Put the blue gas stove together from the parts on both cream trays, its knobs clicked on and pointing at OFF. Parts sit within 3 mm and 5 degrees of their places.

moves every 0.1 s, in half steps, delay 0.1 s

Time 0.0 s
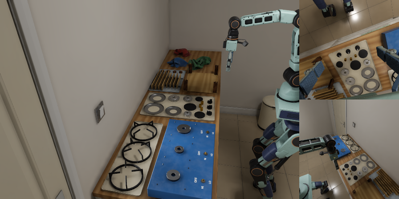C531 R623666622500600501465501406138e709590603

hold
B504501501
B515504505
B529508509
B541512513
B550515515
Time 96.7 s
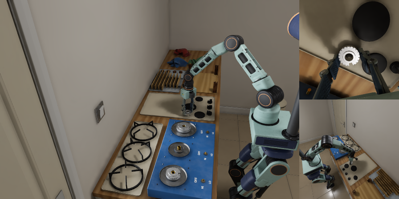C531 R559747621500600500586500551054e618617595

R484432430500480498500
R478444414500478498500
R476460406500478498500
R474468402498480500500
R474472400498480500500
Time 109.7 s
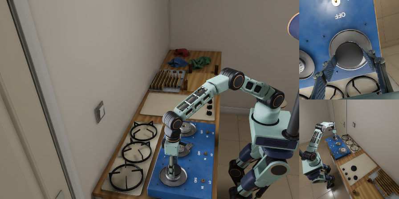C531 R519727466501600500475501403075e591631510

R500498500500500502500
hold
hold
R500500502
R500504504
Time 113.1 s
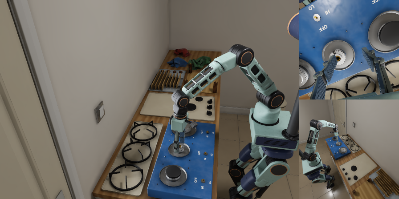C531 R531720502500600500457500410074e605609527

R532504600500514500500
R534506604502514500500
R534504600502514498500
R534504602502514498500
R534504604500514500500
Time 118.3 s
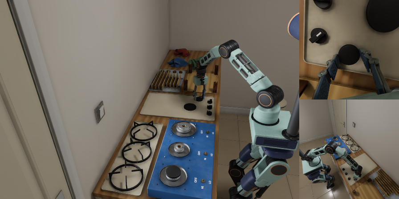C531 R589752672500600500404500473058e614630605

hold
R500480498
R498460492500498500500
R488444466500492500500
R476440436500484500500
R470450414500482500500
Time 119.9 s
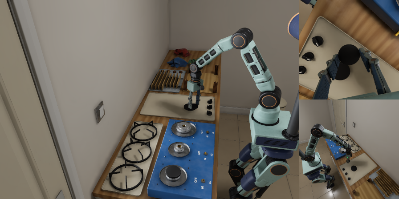C531 R568730612500600501422500438058e618602568

R464482398498482500500
R464484398500482502500
R464484396500480500500
R464482398498480500500
R464484398498482500500
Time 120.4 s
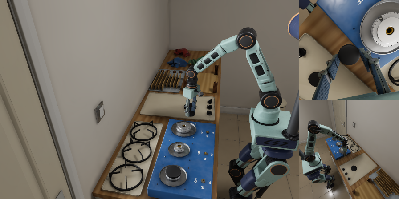C531 R557725583500600501435501424058e620599557

R464486398498482500500
R462488396500482500500
R464492398500482500500
R464496398498480500500
R462498398498480500500
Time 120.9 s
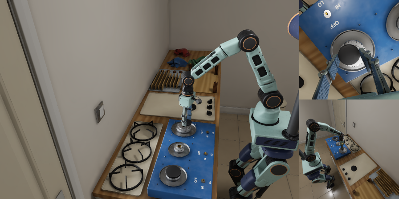C531 R546722552500600501451501413058e617599546

R462502396498482500500
R464504398500482502500
R464508398500482502500
R466510402498482502500
R468510408498482500500
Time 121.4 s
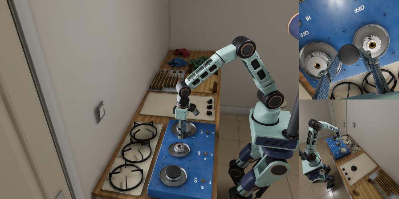C531 R536724524500600501467501406058e608605537

R474506426498486500500
R482506448498492502500
R490502474498496502500
hold
hold
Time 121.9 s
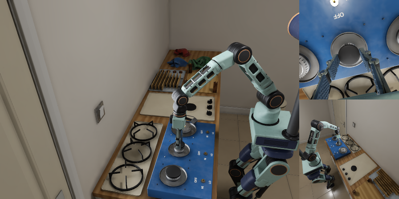C531 R531725511500600500474500403058e604609532

hold
R500500500
hold
R500502500
R500504502502500500500
R500506502
R500508500
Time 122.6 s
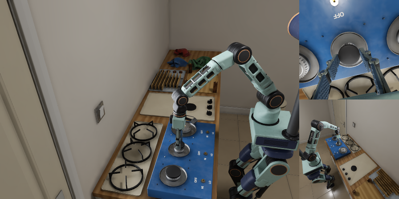C531 R531726512500600500474500403058e604609532

R500510500
R500510500
R500506500
hold
hold
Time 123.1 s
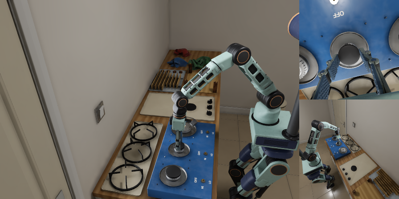C531 R531728512500600501474500403058e603610532

R502500500
R502498500
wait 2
R500502500
R500504500
R500504500
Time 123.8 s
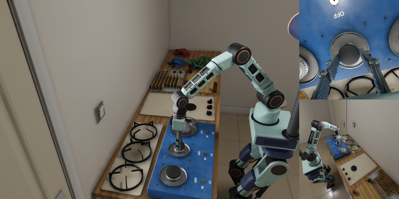C531 R531728512500600501474501403058e603610532

hold
hold
hold
R500502498
hold
hold
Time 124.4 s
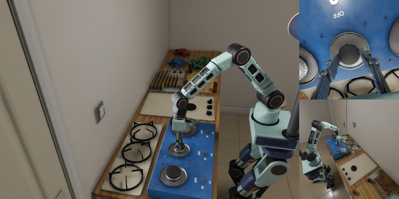C531 R531729512500600501474501403058e603610532

R500502500500500500514
R500500500
hold
hold
hold
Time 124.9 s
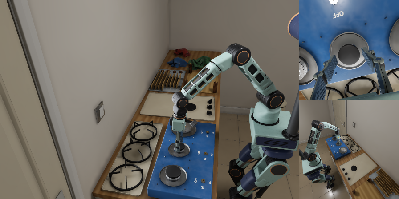C531 R531729512500600501474500403073e603610532

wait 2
R506482518500500500536
R512466538
R518466570
R524480594
R526494606
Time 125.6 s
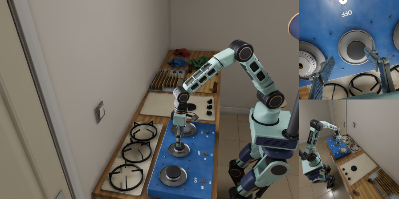C531 R534723523499600501474500403099e609604538

R528500604
R528504606
R528504608
R526506606
R526506604
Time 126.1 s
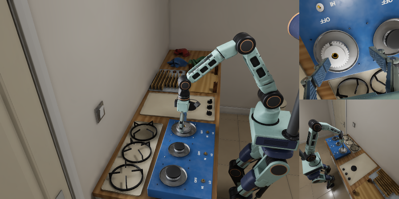C531 R542723549499600500474500403109e614601547

R528506604
R528504608
R528506604
R528506604
R526506604
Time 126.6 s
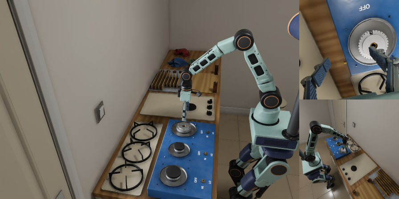C531 R549725579500600500474500403109e617601558

R526508608
R526512608
R528518604
R526524602
R526530600
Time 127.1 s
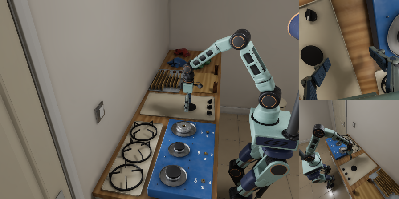C531 R558728611500600500474500403109e616605573

R526538600
R524544596
R522548590
R522548582
R518540564
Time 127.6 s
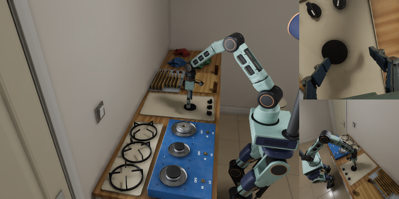C531 R564739635501600499474500403109e613614586

R512530544
R504514522
hold
R500500498
hold
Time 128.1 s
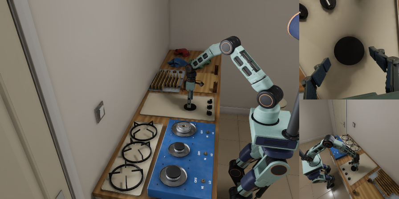C531 R567745646500600500474500403109e612620593

R500504500
R502520500
R502538500
R502538498
R500526500
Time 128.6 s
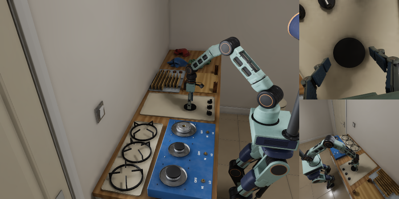C531 R567751645501600500474500403109e610623595

R500514500
hold
hold
R500498500500498502460
R500500500500498502460
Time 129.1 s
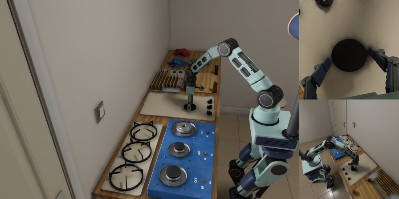C531 R567753645500600500475500403109e610624596

R500500500500500500460
R500500500500502500460
R500500500500500500460
R500500500500500500490
R500500500500500500490
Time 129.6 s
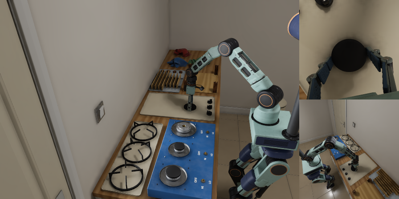C531 R567753645500600500475500403093e610624596

R500500500500500500490
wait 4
R500480498
R498460494
R492440472
R486432444
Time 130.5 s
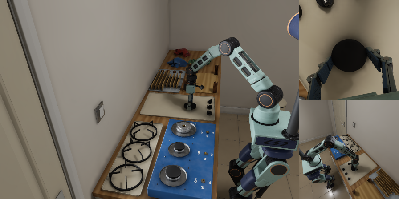C531 R567749645500600500475500403093e611621594

R480438422
R478452410
R476462406
R474466404
R472468400
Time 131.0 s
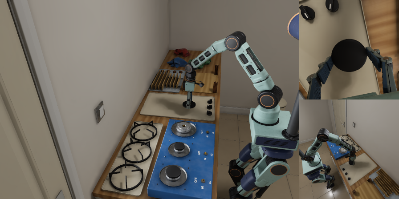C531 R561734621499600501475501403093e615607576

R474470400
R474472400
R474474400
R472478400
R472482398
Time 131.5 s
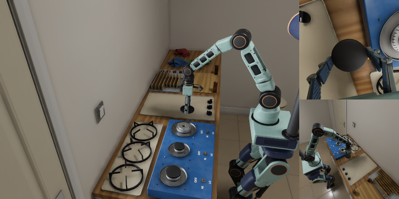C531 R553726594499600501475501403093e617601562

R472488396
R474494398
R476502406
R476506410
R482508430
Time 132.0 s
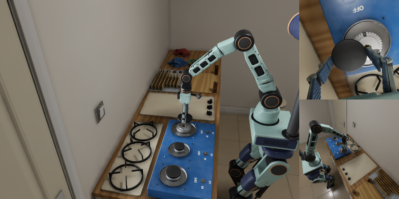C531 R546725566499600501475501403093e615601552

R488506450
R494502478
R498500494
hold
hold
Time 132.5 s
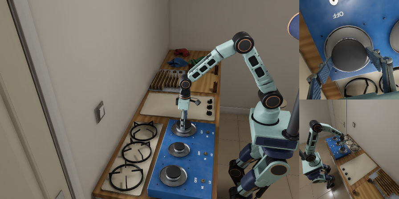C531 R543727557499600500475500403093e613602550

hold
R502500502
R504504504
R504506502
R502508500
R500510500
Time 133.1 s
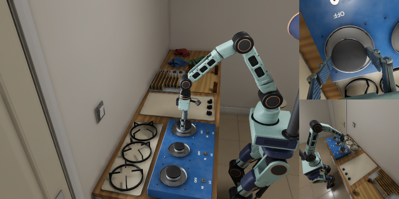C531 R544728558499600500475500403093e613602550

R500508500
R500504500
R500500500500500502500
hold
R500496500
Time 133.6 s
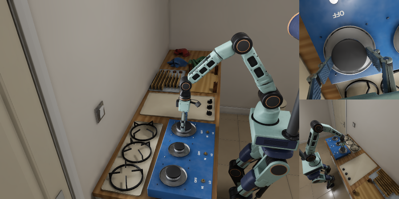C531 R544730558499600500475500403093e612602550

hold
hold
R500500500
R500502500
hold
R502500500500500500513
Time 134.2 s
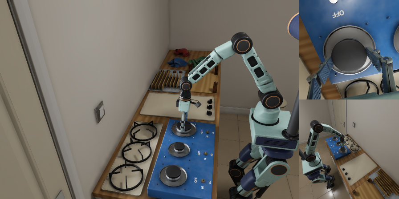C531 R544730558499600500475500403093e612603550

hold
R500498500
hold
hold
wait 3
R506478506500502500500
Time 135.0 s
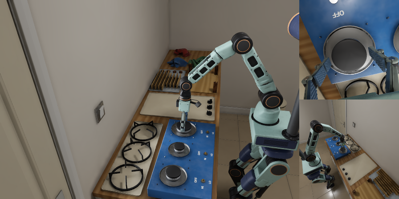C531 R544730558499600500475500403106e612602550

R516458516500504500460
R536460540500510500460
R554476562500516498460
R564492576500518498460
R568506578500516500460
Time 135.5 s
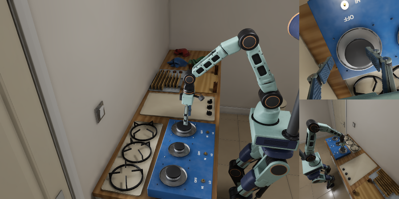C531 R551722566499600501468500405085e621598552

R566514578500516500460
R566516578500518498468
R566518578500518498500
R564520578500516498500
R564522576500516498500
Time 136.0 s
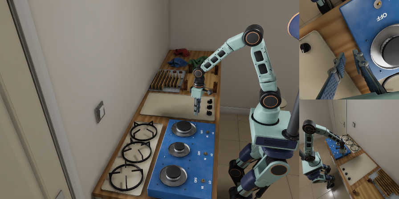C531 R572726590499600500451499413025e629595559

R564526576502516500500
R564530574502516500500
R562534572500518498500
R558536570500516498500
R552534564502514500500
